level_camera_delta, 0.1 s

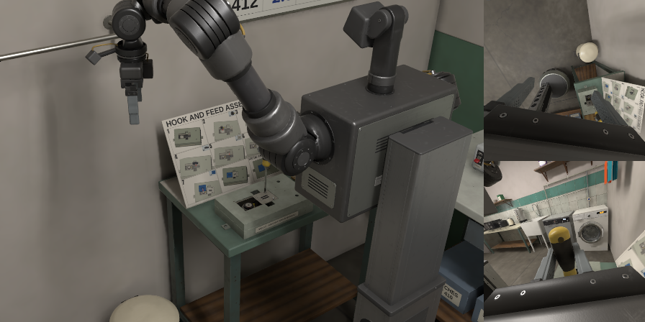R 96 957 1657, -61 5 -79, -79 0 61, 33. L -235 621 1268, 0 100 0, -9 0 100, 110. Base. Camera 1169, 1 52 86, 100 -2 0

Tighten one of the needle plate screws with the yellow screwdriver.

R501504500500513500468 L499500501 B500500500
